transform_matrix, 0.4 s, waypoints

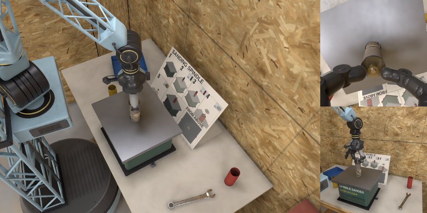R 429 -137 321, 0 0 -100, 25 97 0, 23, tips 0 -24 158, 30 118 162, 0 22 160, -30 120 162. Camera 265 -768 1183, 23 53 -81, 93 -37 2
matrix: -0.969 0.248 0.005 0.429 0.248 0.969 0.002 -0.137 -0.004 0.003 -1.000 0.321; gripper: 0.023; thumb: 0.000 -0.024 0.158; index: 0.030 0.118 0.162; middle: 0.000 0.022 0.160; ring: -0.030 0.120 0.162

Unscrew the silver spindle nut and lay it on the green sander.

matrix: -0.605 0.796 0.004 0.431 0.796 0.605 0.004 -0.138 0.001 0.006 -1.000 0.321; gripper: 0.022; thumb: 0.000 -0.023 0.158; index: 0.030 0.124 0.157; middle: 0.000 0.022 0.161; ring: -0.030 0.124 0.158
